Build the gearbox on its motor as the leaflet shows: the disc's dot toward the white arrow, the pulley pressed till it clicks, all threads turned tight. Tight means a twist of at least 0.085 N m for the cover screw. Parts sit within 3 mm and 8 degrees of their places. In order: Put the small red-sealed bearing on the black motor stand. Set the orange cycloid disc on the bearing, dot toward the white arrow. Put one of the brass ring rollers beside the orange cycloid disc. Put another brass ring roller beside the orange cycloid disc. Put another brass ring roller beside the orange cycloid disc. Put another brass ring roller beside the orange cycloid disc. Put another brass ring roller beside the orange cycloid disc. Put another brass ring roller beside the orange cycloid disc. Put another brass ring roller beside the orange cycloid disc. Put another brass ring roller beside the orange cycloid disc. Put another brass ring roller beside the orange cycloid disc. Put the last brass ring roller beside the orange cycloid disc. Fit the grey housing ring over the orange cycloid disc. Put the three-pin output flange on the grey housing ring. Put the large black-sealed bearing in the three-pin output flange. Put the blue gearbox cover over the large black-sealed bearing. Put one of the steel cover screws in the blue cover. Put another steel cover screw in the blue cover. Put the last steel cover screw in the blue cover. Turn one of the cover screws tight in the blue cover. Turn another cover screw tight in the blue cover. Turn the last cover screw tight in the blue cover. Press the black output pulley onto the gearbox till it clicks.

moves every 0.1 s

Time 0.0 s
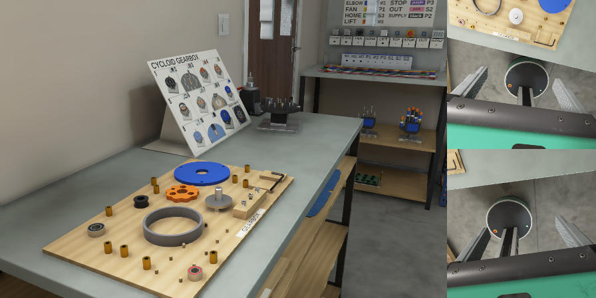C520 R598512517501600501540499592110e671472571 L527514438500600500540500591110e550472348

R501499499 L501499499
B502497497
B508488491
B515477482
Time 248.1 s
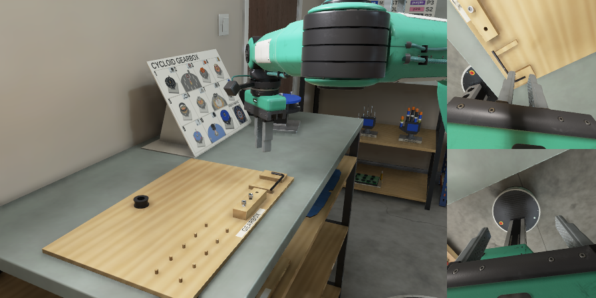C520 R627512556500600500563500578110e699460614 L524579466500600500459500591022e542514375

L488505453500498500500
L490505459500497500500
L492506466
L493507470
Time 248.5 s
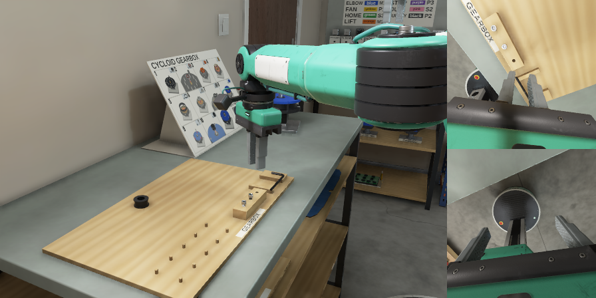C520 R627512556500600500563500578110e699460615 L519582448500600501456499590022e554522362

L493510473
L494514477
L497516482
L499513490
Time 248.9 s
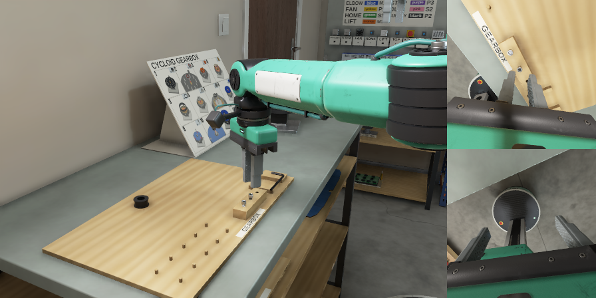C520 R627512556500600500563500578110e699460615 L516588438500600500456500590022e561525356

L500507497
hold
L502500501
hold
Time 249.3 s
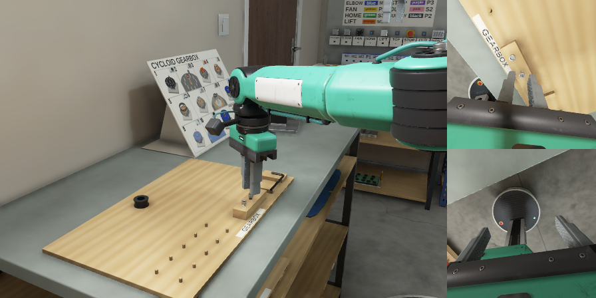C520 R627512556500600500563500578110e699460615 L516590437500600500456500590022e561525356

L501499500
hold
hold
L502498502
hold
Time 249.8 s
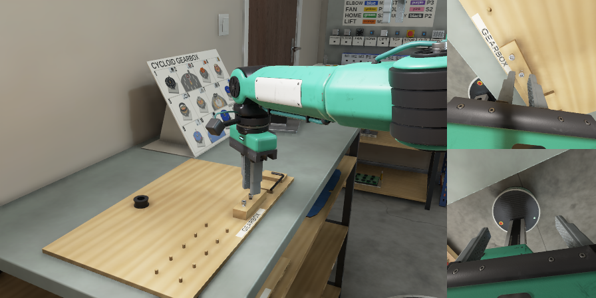C520 R627512556500600500563500578110e699460615 L516590438500600500456500590022e561525356

hold
L501499501
hold
hold
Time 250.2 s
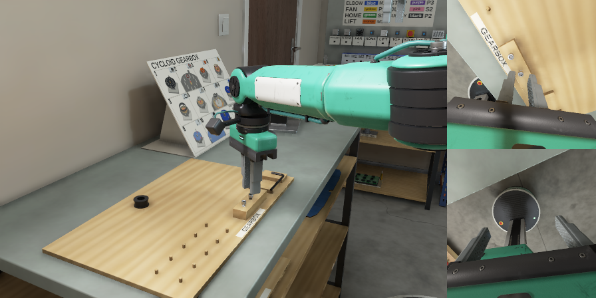C520 R627512556500600500563500578110e699460615 L516590438500600500456500590022e561525356

L501501499
L500504499
L500506499
L501506500
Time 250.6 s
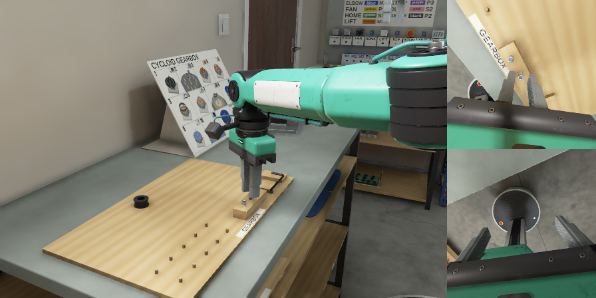C520 R627512556500600500563500578110e699460615 L515592437500600500456500590022e561524357

L501504500
hold
hold
L502498500500500500478
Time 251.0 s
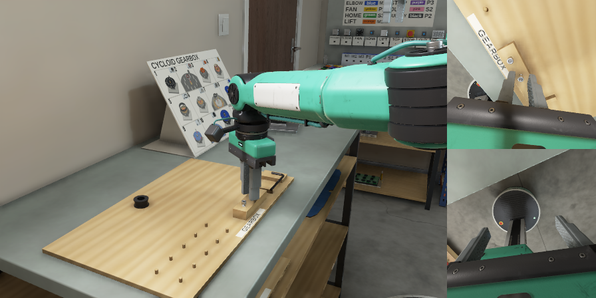C520 R627512556500600500563500578110e699460615 L515593437500600500456500590020e560524357

hold
hold
L501499500
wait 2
L501489500
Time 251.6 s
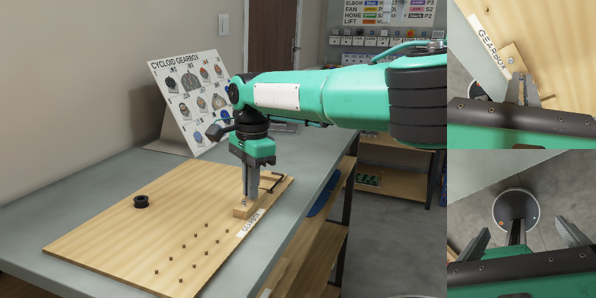C520 R627512556500600500563500578110e699460615 L516593437500600500456500590009e560524357

L501479500
L502475500
L502474503
L505472515
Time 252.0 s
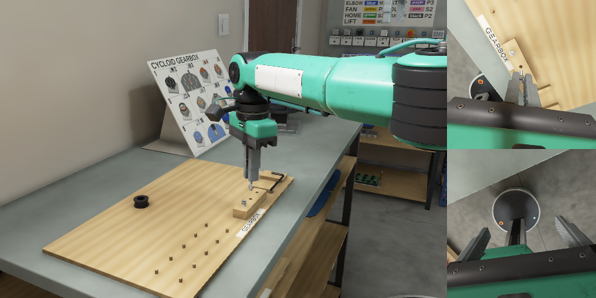C520 R627512556500600500563500578110e699460615 L516582438500600500456500590009e561524356

L509472528500501500500
L511480535500506500500
L512487539500512500500
L513491543500514500500e470480531
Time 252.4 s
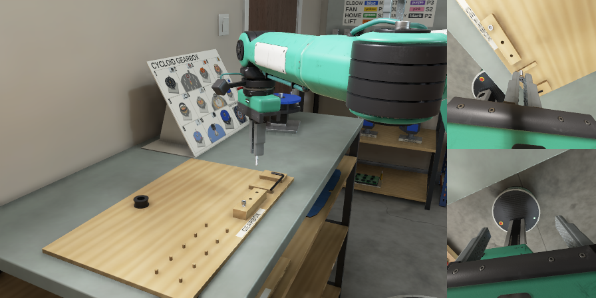C520 R627512556500600500563500578110e699460615 L520575454500600500467500594009e552520364

L514492547500513500500e468476535
L515492550500513500500
L516492550500512500500
L516492551501512500500
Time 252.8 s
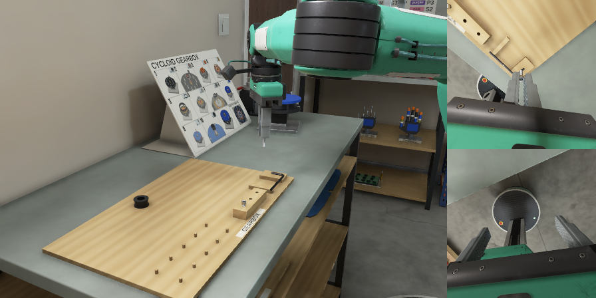C520 R627512556500600500563500578110e699460614 L526572475500600499485501599009e538510381

L516492551501512500500
L516492550501512500500e478479551
L515492550501512500500
L515492550501512500500
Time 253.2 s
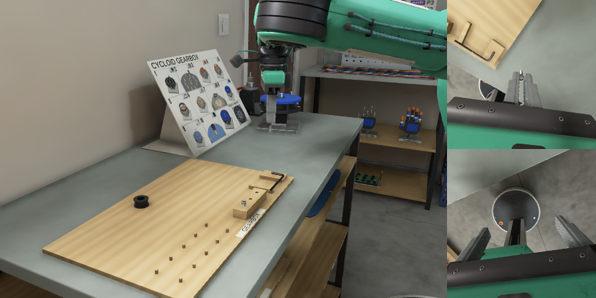C520 R627512556500600500563500578110e699460614 L533569498500600500504500600009e528502402

L516492551500512500500
L515492550500512500500
L515492550501512500500e493491553
L516493550501512500500e497489554
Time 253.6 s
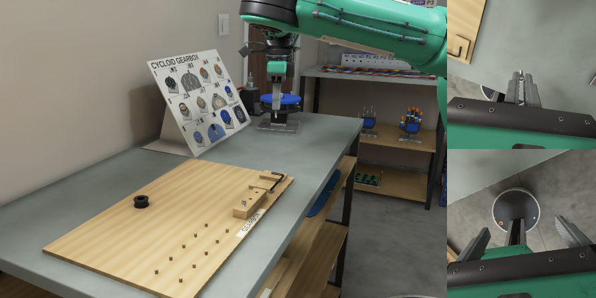C520 R627512556500600500563500578110e699460614 L539566520500600500522500598009e523497426

L516493550501512500500
L515492551501512501500
L515492550500512501500
L514492548500512500500
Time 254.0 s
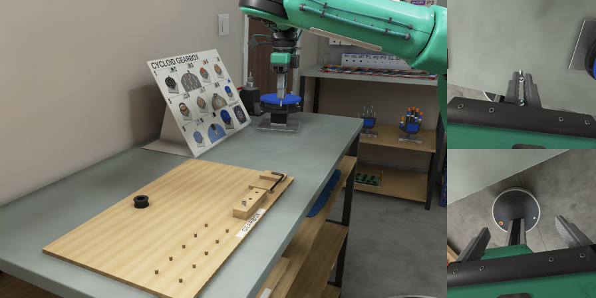C520 R627512556500600500563500578110e699460614 L546563542500600499539501592009e524495449

L514493545501513500500e509499547
L513494541501515500500e510500542
L511494536501515500500e511500537
L512494540501511500500e513503539
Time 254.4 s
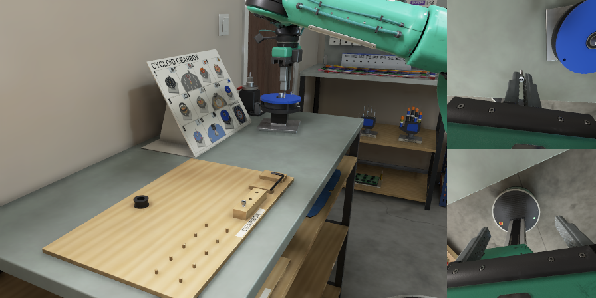C520 R627512556500600500563500578110e699460614 L551560560500600500558500582008e528494468

L513494544501507501500e517503545
L513498543500506501500
L511503537501506500500
L508511524501504500500
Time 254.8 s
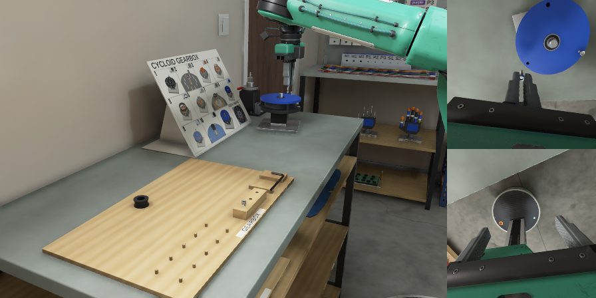C520 R627512557500600500563500578110e699460614 L556561578500600500565500576008e535496485

L504517512
L501515503
L500509499
L500504498
